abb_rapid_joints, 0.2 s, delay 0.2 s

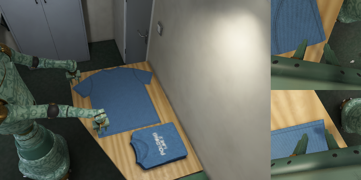R joints 49 -21 46 57 -12 -103 102, 539 -235 68, -1 0 -100, -100 3 1, 46. L joints 26 31 -31 91 78 -119 -24, 430 276 69, -1 0 -100, -100 2 1, 46. Torso joints 453. Base. Camera 471 -953 1381, 25 59 -77, 94 -33 5
T_ROB_R: MoveAbsJ [49.0,-21.0,46.2,56.8,-11.7,-103.3,102.3], vmax, fine, tool0;
T_ROB_R: g_MoveTo 46.0;
T_ROB_L: MoveAbsJ [25.5,31.3,-31.1,91.3,78.1,-118.8,-23.8], vmax, fine, tool0;
T_ROB_L: g_MoveTo 45.9;
Set_torso [453.1];
Set_base [0.0,0.0,0.0];

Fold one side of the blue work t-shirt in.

T_ROB_R: MoveAbsJ [49.7,-23.6,47.6,62.1,-12.6,-105.6,100.8], vmax, fine, tool0;
T_ROB_L: MoveAbsJ [30.2,37.4,-39.1,94.4,82.8,-114.6,-20.0], vmax, fine, tool0;
Set_torso [412.1];
